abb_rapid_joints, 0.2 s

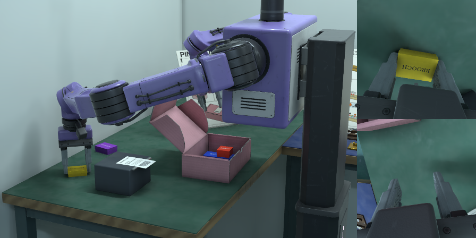R joints 90 79 81 135 -43 -106 -4, 301 -238 131, -31 14 -94, 95 6 -30, 51. L joints 72 34 93 79 -74 -96 19, 567 171 19, 0 0 -100, -82 -58 0, 54. Torso joints 803. Base. Camera -354 1536 632, 39 -88 -28, -92 -40 -1
T_ROB_R: MoveAbsJ [90.3,79.1,81.4,134.5,-42.6,-106.3,-4.5], vmax, fine, tool0;
T_ROB_R: g_MoveTo 50.9;
T_ROB_L: MoveAbsJ [72.2,34.2,92.9,78.6,-74.1,-95.7,19.2], vmax, fine, tool0;
T_ROB_L: g_MoveTo 54.2;
Set_torso [802.9];
Set_base [0.0,0.0,0.0];

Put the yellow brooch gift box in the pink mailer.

T_ROB_L: MoveAbsJ [73.3,34.5,93.0,79.4,-72.8,-97.0,20.0], vmax, fine, tool0;
T_ROB_L: g_MoveTo 49.9;
Set_base [0.1,0.0,0.0];
